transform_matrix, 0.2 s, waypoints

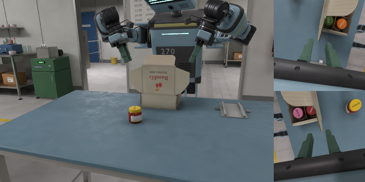R 618 -148 234, -2 37 -93, 100 1 -2, 30. L 619 144 237, 1 -39 -92, -100 -1 -1, 30. Base. Camera 1516 198 355, -91 -31 -28, -31 95 -3
right matrix: 0.003 1.000 -0.023 0.618 0.930 0.006 0.367 -0.148 0.367 -0.023 -0.930 0.234; gripper: 0.030
left matrix: 0.011 -1.000 0.011 0.619 -0.921 -0.015 -0.389 0.144 0.389 -0.006 -0.921 0.237; gripper: 0.030
base: 0.000 0.000 0.000

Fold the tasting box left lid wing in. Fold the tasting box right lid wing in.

right matrix: 0.004 1.000 -0.020 0.619 0.930 0.004 0.367 -0.147 0.367 -0.020 -0.930 0.230
left matrix: 0.019 -1.000 0.019 0.618 -0.921 -0.025 -0.390 0.143 0.390 -0.010 -0.921 0.232
